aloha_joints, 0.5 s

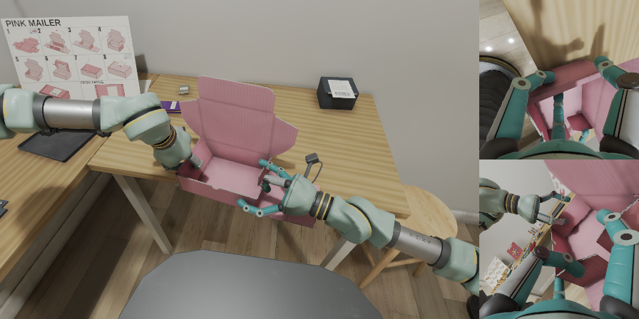R joints 42 43 -74 117 -132 1 -7, 444 30 891, 35 94 -3, 15 -9 -98, 94, tips 0 28 100, 65 30 148, -55 32 146. L joints 92 50 -104 122 -140 81 66, 500 211 858, 38 -7 -92, 91 20 36, 55, tips 0 67 147, 14 -8 147, -20 -13 147. Torso joints 306. Base. Head 8 48. Camera 101 12 1339, 66 9 -75, 14 -99 0
[1.612, 0.877, -1.816, 2.134, -2.448, 1.422, 1.147, 0.39, 0.000, 0.067, 0.147, 0.014, -0.008, 0.147, -0.020, -0.013, 0.147, 0.737, 0.744, -1.290, 2.039, -2.299, 0.014, -0.124, 0.66, 0.000, 0.028, 0.100, 0.065, 0.030, 0.148, -0.055, 0.032, 0.146, 0.306, 0.000, 0.000, 0.000, 0.140, 0.840]

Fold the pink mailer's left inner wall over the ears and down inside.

[1.636, 0.899, -1.901, 2.209, -2.583, 1.334, 0.977, 0.37, 0.000, 0.067, 0.147, 0.016, -0.009, 0.146, -0.016, -0.010, 0.145, 0.742, 0.744, -1.311, 2.024, -2.280, -0.004, -0.106, 0.68, 0.000, 0.028, 0.100, 0.065, 0.045, 0.145, -0.054, 0.031, 0.146, 0.308, 0.000, 0.000, -0.001, 0.141, 0.839]
